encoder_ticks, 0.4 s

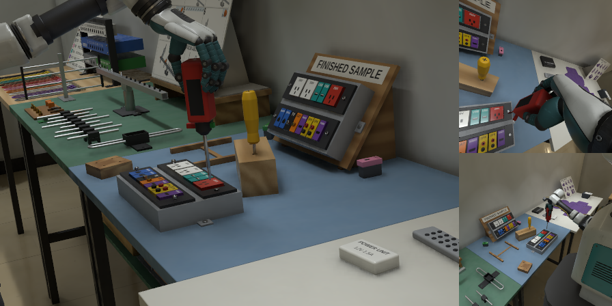R joints 25 45 84 25 -79 29, 507 -568 242, -1 1 -100, 81 -58 -1, 36, tips 21 21 124, 21 72 126, 4 71 125, -13 66 121, -27 68 110. Torso joints 443. Base. Camera 50 -1807 455, 36 90 -25, 91 -40 -10
2332,2560,3008,2331,1147,2382,36,21,21,124,21,72,126,4,71,125,-13,66,121,-27,68,110,443,0,0,2048

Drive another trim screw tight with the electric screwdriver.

2276,2547,3092,2172,983,2677,21,21,47,117,20,57,122,4,64,123,-12,63,121,-27,68,110,443,0,0,2048
